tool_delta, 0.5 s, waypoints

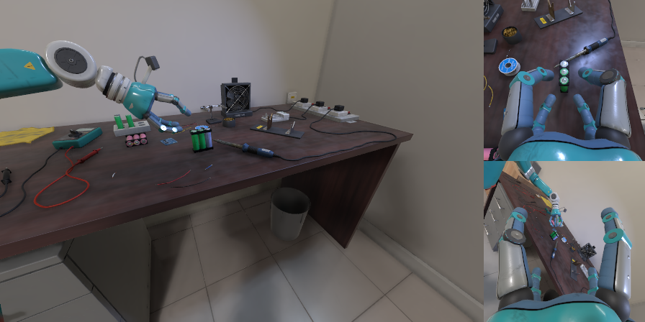R 278 -78 153, -89 7 44, 44 1 90, 126, tips 0 -73 123, 72 0 123, 0 72 123, -72 0 123. L -169 124 450, 71 58 39, 70 -57 -42, 52, tips 0 36 123, 30 0 123, 0 -30 123, -30 0 123. Camera 990, 0 49 87, 100 0 0

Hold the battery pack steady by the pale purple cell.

L492491526500500500499t500496500i503500500m500497500r497500500
